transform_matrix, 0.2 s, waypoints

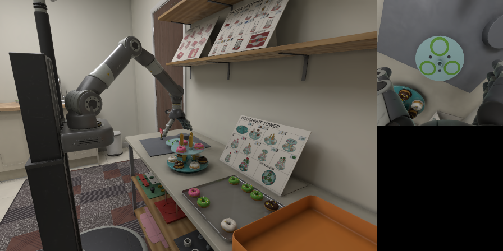R 609 204 869, 0 0 -100, 93 38 0, 152, tips 0 -119 157, 30 118 160, 0 118 160, -30 119 160. Base. Camera 52 -991 1246, 46 85 -24, 88 -48 0
matrix: -0.378 0.926 0.001 0.609 0.926 0.378 0.002 0.204 0.002 0.002 -1.000 0.869; gripper: 0.152; thumb: 0.000 -0.119 0.157; index: 0.030 0.118 0.160; middle: 0.000 0.118 0.160; ring: -0.030 0.119 0.160
base: 0.000 0.000 0.000

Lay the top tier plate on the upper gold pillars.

matrix: -0.378 0.926 0.001 0.609 0.926 0.378 0.002 0.204 0.002 0.002 -1.000 0.865; thumb: 0.000 -0.109 0.165; index: 0.030 0.109 0.166; middle: 0.000 0.108 0.166; ring: -0.030 0.109 0.166
